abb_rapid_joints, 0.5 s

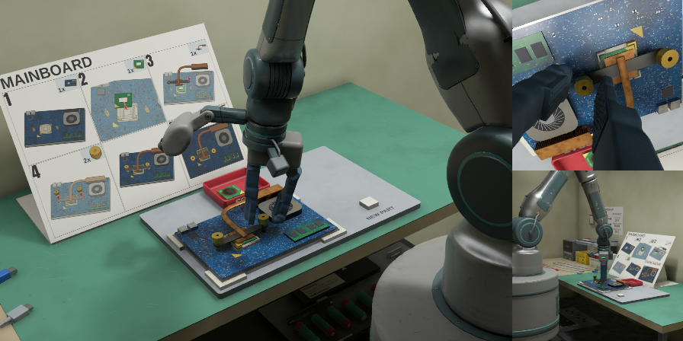R joints -24 31 127 25 18 16, 427 210 59, 3 16 -99, 26 95 16, 27. Torso joints 205. Camera -555 439 710, 85 -20 -49, -26 -96 -5
MoveAbsJ [-23.8,31.2,126.8,24.5,17.9,15.9], vmax, fine, tool0;
g_MoveTo 27.2;
Set_torso [204.8];

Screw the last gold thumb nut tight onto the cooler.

MoveAbsJ [-25.0,22.4,127.5,11.8,26.4,29.3], vmax, fine, tool0;
g_MoveTo 44.2;
